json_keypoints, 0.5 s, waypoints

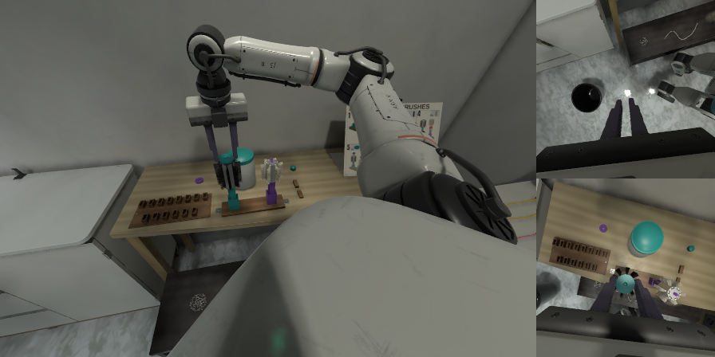R 466 -379 233, 14 -12 -98, -66 -76 0, 42. L 441 268 268, 6 -8 -100, -81 -59 0, 15. Base. Head -57 40. Camera 117 -71 523, 42 -64 -65, -84 -55 0
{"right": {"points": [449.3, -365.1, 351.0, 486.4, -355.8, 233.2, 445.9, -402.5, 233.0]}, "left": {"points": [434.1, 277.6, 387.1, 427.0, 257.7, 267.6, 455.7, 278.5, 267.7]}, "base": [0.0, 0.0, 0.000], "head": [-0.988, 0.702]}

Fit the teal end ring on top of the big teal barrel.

{"right": {"points": [449.4, -364.3, 343.7, 490.1, -351.1, 225.6, 441.4, -406.5, 225.7]}, "left": {"points": [434.0, 278.0, 387.3, 426.8, 257.8, 267.9, 455.4, 278.7, 267.9]}}
